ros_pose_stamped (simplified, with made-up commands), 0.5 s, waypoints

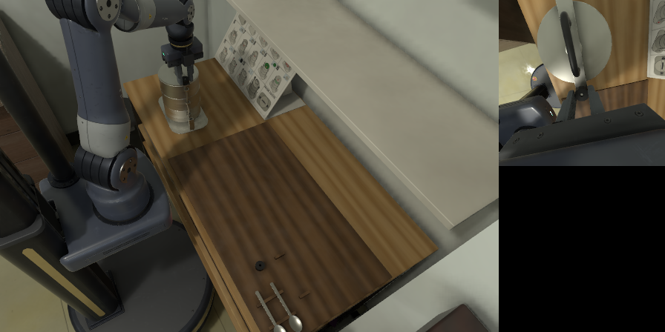R 364 242 213, 0 0 -100, 100 3 0, 25. Base. Camera 69 -564 907, 35 48 -80, 86 -51 7
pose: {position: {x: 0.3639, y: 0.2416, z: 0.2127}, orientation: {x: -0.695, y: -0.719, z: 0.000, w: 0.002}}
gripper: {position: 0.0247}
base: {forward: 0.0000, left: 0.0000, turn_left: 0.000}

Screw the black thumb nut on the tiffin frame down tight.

pose: {position: {x: 0.3641, y: 0.2411, z: 0.2132}, orientation: {x: -0.761, y: -0.649, z: 0.001, w: 0.003}}
gripper: {position: 0.0000}
base: {forward: 0.0002, left: 0.0000, turn_left: -0.001}
